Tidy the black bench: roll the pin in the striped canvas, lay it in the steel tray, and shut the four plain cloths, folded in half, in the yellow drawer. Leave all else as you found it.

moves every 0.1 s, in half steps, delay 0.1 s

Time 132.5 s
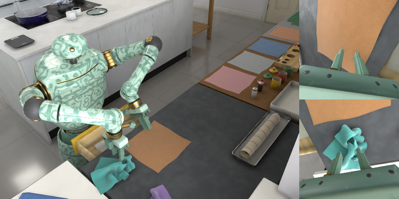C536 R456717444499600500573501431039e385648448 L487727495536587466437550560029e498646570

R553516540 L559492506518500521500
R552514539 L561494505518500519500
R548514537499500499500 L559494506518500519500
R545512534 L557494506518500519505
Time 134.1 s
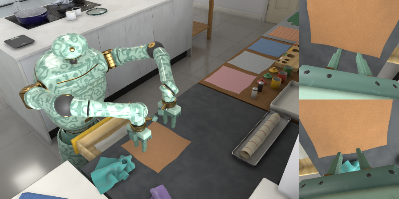C536 R478724461500600500573500431039e406657462 L513724497500600500427500569040e500653567

R497534494 L496532496
R496534496 L497534497
R497528497 L499528499
R499522499 L499522499
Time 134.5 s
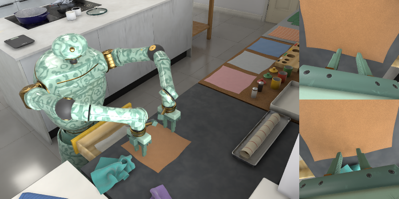C536 R478731460500600500573500431039e406661461 L512731496500600500427500569040e501657566

R499516501 L497516500
R499512501 L499512501
R499508501 L499510501
R500506500 L499508501
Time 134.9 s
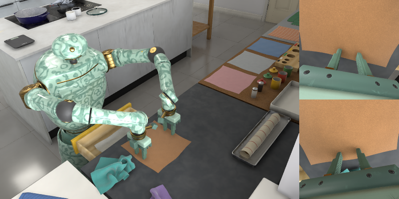C536 R478736460500600500573500431039e407663460 L512735496500600500427500569040e501659565

R500504500 L499506501
hold
hold
R499502501500500500490 L500502500500500500490
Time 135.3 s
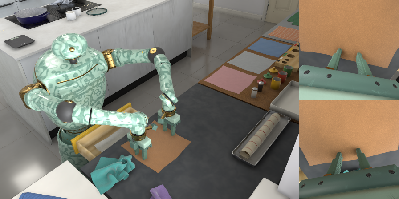C536 R478736460500600500573500431039e407664460 L512737496500600500427500569040e501660565

R499502501500500500490 L499502501500500500490
R499500501500500500504
L500502500500500500503
hold
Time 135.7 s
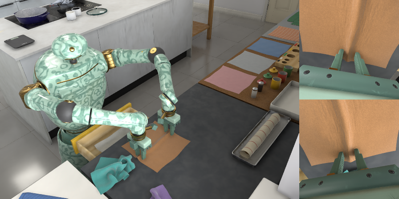C536 R478736460500600500573500431032e407664460 L512737496500600500427500569030e501660565

hold
R500502500500500500490 L499502501500500500490
R500502500500500500490 L499502501500500500490
hold
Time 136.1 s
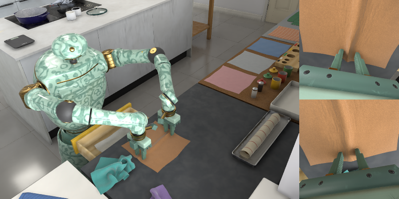C536 R478736460500600500573500431031e407664460 L512737496500600500428500569024e501660565

R500502500500500500503
R500502500500500500494 L500502500500500500493
R499502501500500500490
hold
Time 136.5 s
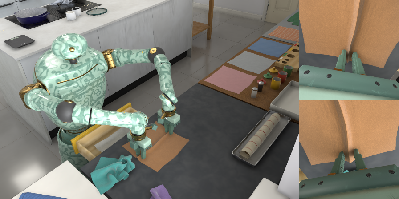C536 R478736460500600500573500431018e407664460 L512737496500600500428500569017e501660565

R500502500500500500503
R500502500501500501495 L500502503500500500494
hold
R499502501500500500500
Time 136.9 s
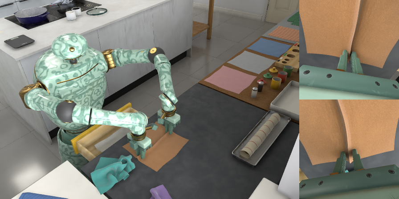C536 R478736460500600500573500431012e407664460 L512737496500600500428500569011e501660565

L500502500
hold
hold
R500502500500500500494 L500502500500500500495
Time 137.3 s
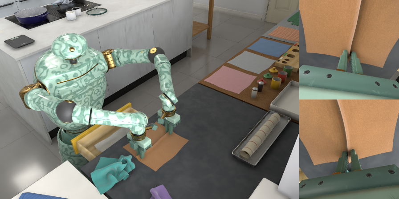C536 R478736460500600500573500431011e407664460 L512737496500600500428500569011e501660565

R500502500500500500494 L500502500500500500495
hold
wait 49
R499492501 L499494501
R499482501 L499482501
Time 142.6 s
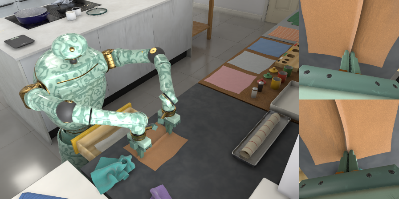C536 R478736460500600500573500431003e407664460 L512737496500600500428500569003e501660565

R499466501 L499466501
R499454501 L497452503
R497444503 L497444503
R497442503 L499442501
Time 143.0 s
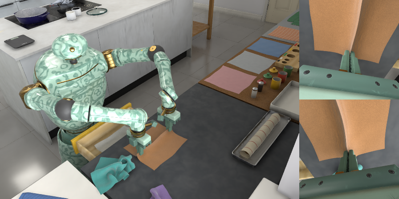C536 R478730460500600500573500431003e406660460 L512730496500600500428500569003e501656566

R497442503 L499442501e487462504
R497444503 L497442503e487464504
R494446503 L493444504
R491446506 L493446507
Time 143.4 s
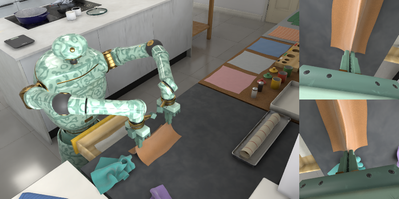C536 R477718460500600500573500431003e405654462 L512718497500600500428500569003e499649567

R487448510 L487448510
R486448511 L484450510
R481458513 L481458513
R479472513 L479472515
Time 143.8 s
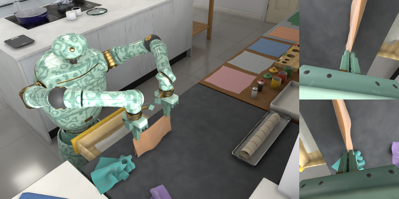C536 R475707462500600500573500431003e402647462 L510707498500600499428501569003e497643570

R473486518 L473486518
R466494522 L467494521
R456498529 L456498529
R447498535e458476480 L447498535
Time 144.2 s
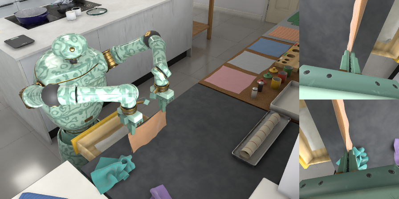C536 R469703465500600500573500431003e397642460 L504703502500600500428501569003e497640574

R439498540e455476480 L439498540
R435498542e452478480 L435498542
R432500545e452478483 L430498543
R430500546 L430500543
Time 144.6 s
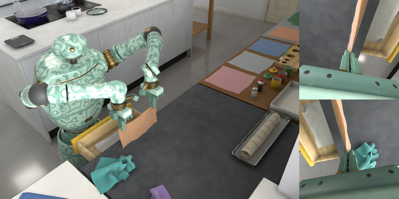C536 R457703473500600499573499431003e387637455 L492703510501600499428501569003e497637582

R433498543 L433500543
R437498539 L437500542
R446498536 L446498536e496490518
R454500531 L453498529e494490511
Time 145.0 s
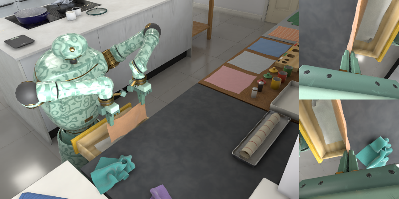C536 R443703482500600499573499431003e378634452 L478703519501600499428501569003e497635588

R466500522 L467498521e497494508
R477500514 L480500514e499498504
L490500507
R497498503
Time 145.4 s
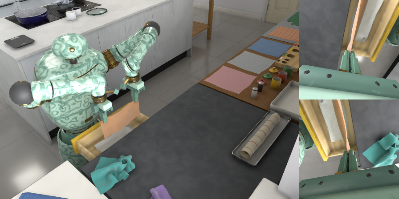C536 R436703487500600500573500431003e374633451 L470703524501600500427501569003e497634591

hold
L499498501
hold
hold
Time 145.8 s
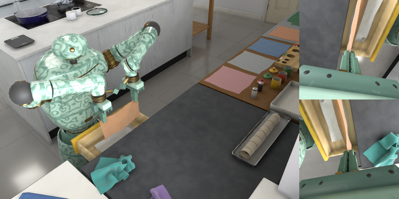C536 R435703488500600500573500431003e374633451 L470703524500600500427500569003e496634591

hold
hold
hold
hold
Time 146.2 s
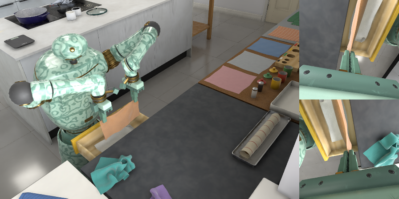C536 R435703487500600500573500431003e374633451 L470703524500600500427500569003e496634591

hold
hold
hold
hold
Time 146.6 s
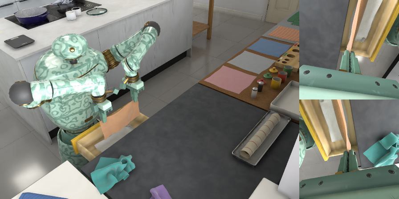C536 R435703487500600500573500431003e374633451 L470703524500600500427500569003e496634591

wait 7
R500506500 L500506500
R500514500 L500514500
R500526500 L500526500
R500534500 L500534500
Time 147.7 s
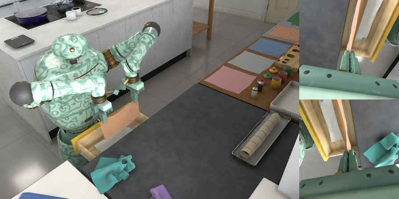C536 R435705487499600500573500431003e374633451 L470705524500600500428500569003e497634590

R500540500 L500542500
R501544499 L501546499
R500546500 L500546500
R500546500 L500544500
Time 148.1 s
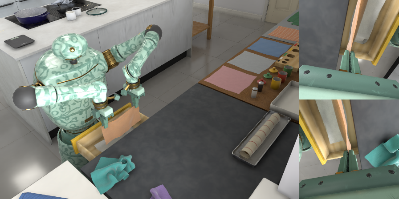C536 R436713487499600500573500431003e377637449 L470713524500600500428500569003e499638588

R500546500 L500544500
R499546501 L499546501
R499546501 L499546501
R499544501e513518496 L499546501e504520482
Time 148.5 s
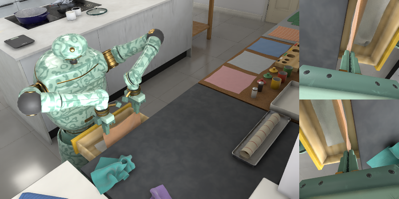C536 R436724487499600500573500431003e380643448 L470724524500600500427500569003e501643585

R499544501e513518499 L499544501e506516486
R499538501 L499538501
R499530501 L499530501
R497526503 L497526503
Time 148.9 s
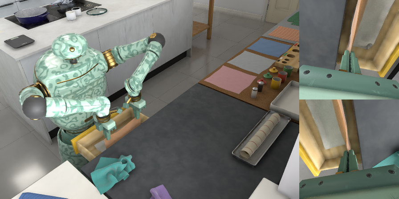C536 R436733487499600500573500431003e383647447 L470733524500600500428500569003e502647581

R494522506 L494522506
R491520508 L491520508
R489522511 L490522510
R487526513 L484526513
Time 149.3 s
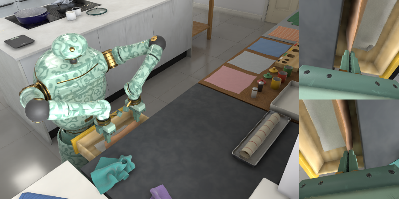C536 R435738488499600500573500431003e385650447 L469738525500600500428500569003e503650580

R483528517 L481528515
R479528518501500499500 L480528520
R477526520 L479528521
R479526521 L479526521
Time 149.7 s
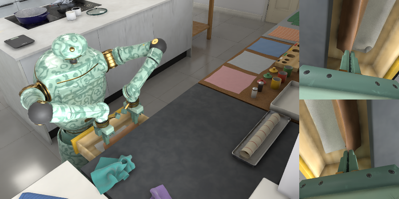C536 R431745491500600500573500431003e387653446 L466745528500600500428500569003e504654578

R477528522 L477526522
R477526522 L477526522
R476524521 L476526521
R477524520 L476524521
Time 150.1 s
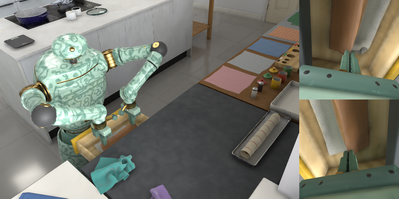C536 R427751496500600500573500431003e389657446 L461751532500600500428501569003e505657576

R479522521 L477522522e500514489
R476522524 L477520522e500514489
R476520524 L477520522e500512486
R479518521e517512509 L477520522e500518486
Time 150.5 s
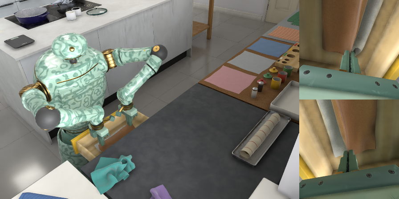C536 R422756500500600500573500431003e391661447 L456756537500600499428501569003e505661574

R484512515 L483514517
R489508511 L487508513
R491504506
hold
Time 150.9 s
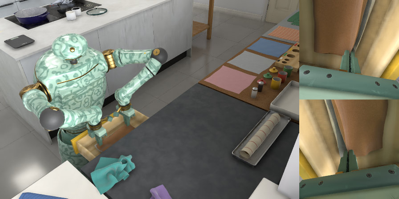C536 R418759504500600500573500431003e394663448 L453759540500600499428501569003e505664571

R499500501
hold
hold
R500498500
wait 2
R500500500500500500519 L499500501500500500519
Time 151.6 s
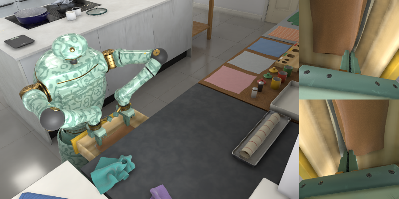C536 R418759504500600500573500431003e394663448 L452759540500600500428500569003e505664571

hold
hold
R499498501
hold
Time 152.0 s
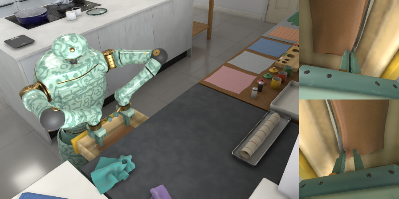C536 R418759504500600500573500431022e394663448 L452759541500600500428500569003e505664571

hold
hold
R496496504 L497494503
R493490507 L493490507
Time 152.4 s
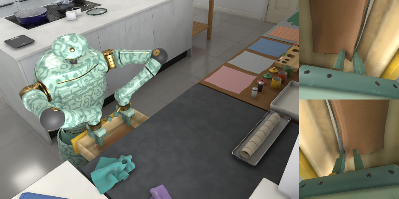C536 R418759504500600500573500431022e394663448 L452759541500600500428500569022e505664571

R491484508 L490484510
R490478507 L491478508
R497470503 L497470503
R506460494 L503460494
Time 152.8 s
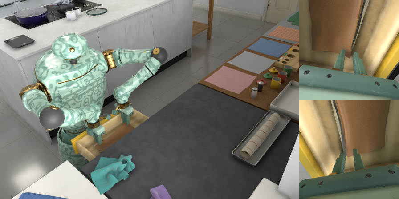C536 R416756505500600500573500431022e394661449 L451756542500600499428501569022e505662572

R511448489 L513446487
R516438485 L517436483
R519436482 L519436482
R519438482 L519440482
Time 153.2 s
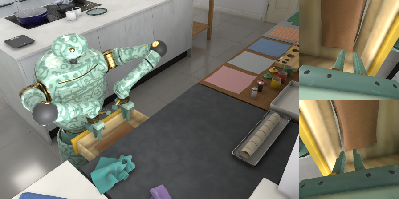C536 R419746503500600500573500431022e389654448 L453745540500600499428501569022e504654577

R516452485 L516452485
R511466489 L511466489e493478513
R507482496 L506482494e494484506
hold
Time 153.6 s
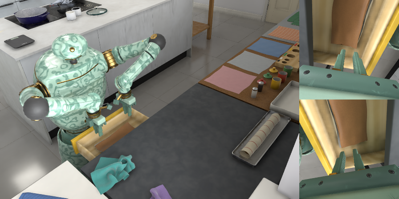C536 R422735500500600501573501431022e383647447 L457735536500600500428500569022e503648583

hold
hold
R500486489499498499500 L503484489500496500500
R503470472499494499503 L509468475500492500503
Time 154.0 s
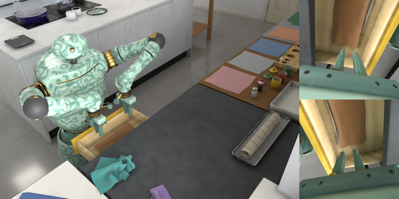C536 R422734500500600501573500431022e383647447 L457734536500600500428500569022e503647583

R508454451500492500500 L515452455500492500500
R509444438500492500503 L519444442500494500500
R511446431499492501500 L518448435500492500500
R509454429499492501500 L510460436500492500500
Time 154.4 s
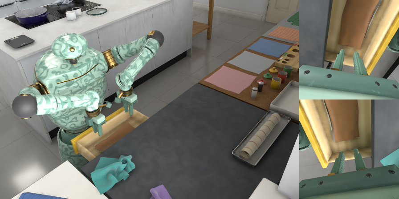C536 R424725490501600500576500435026e373642445 L460725527500600500424500565025e500643582

R511468428500486500500 L502480439500490500500
R511480428500482500500 L492494438499488499503
R511486422500480500500 L484500435499486499500
R511486417499478501503 L478500429500486500500
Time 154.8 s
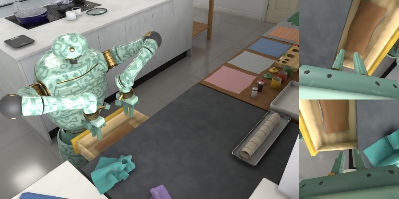C536 R426718474500600500582500443026e364641443 L461720514500600500419500559028e497641572

R511486411499478501500 L471502422500486500500
R512486407500478500500 L467502418499486499500
R511488405500480500500 L461502415497486500500
R512490404499480499500 L458502415497486500503e447512426
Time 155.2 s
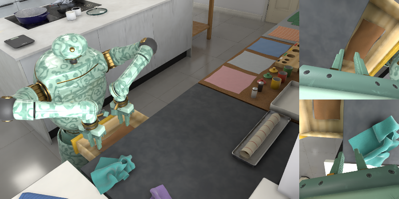C536 R429715455500600501590501457029e359642441 L455720497500600501413500550028e490643557

R512490404499478499500e506502500 L458504415499486499500e441514429
R511490403499478501503 L457504416499486499500e437520430
R511490405497478500500 L457504419497488500500e438524437
R512492410499478499500 L458502423497488500500
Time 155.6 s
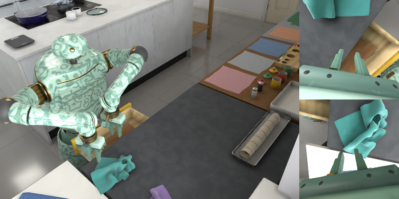C536 R432713434500600501596500471031e360643441 L445721479500600501409500541031e477647541

R511492414499478499500e523528492 L461502429500486500500
R509494421499480501500e530530493 L465502436499486499503
R511496428499480501500 L472502446497486500500
R509494438499478499500 L476500456497486500500
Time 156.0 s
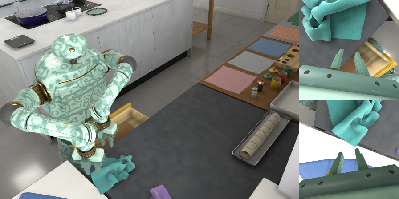C536 R434712415500600501599500486032e365648440 L437722463500600501405500532032e463653530

R508496448499478499500 L483502472499486499500
R506498455499478499503 L489500480499488499500
R505498470499480501500 L494498491
R502496482499480501500 L499498499
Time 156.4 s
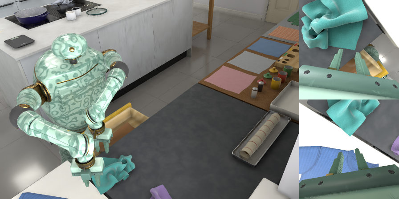C536 R435711403500600501600500502035e373652440 L433722456500600500402500522034e455657525

L499500501500498500500
R501498499499496499500
hold
R499498501 L501498501
